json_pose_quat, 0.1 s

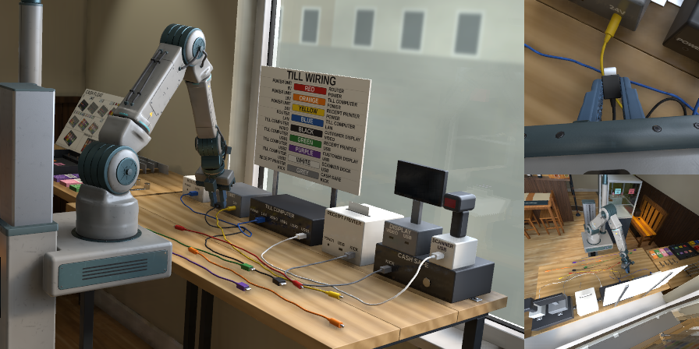R 558 250 883, 39 25 -89, 53 -85 -1, 20. Base. Camera -694 -1531 1410, 61 77 -19, 79 -61 7
{"arm": {"position": [0.558, 0.250, 0.883], "rotation": [0.069, -0.935, -0.265, -0.226], "gripper": 0.020}, "base": [0.000, 0.000, 0.000]}

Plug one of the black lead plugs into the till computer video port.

{"arm": {"position": [0.568, 0.191, 0.884], "rotation": [0.045, -0.954, -0.183, -0.233], "gripper": 0.000}}
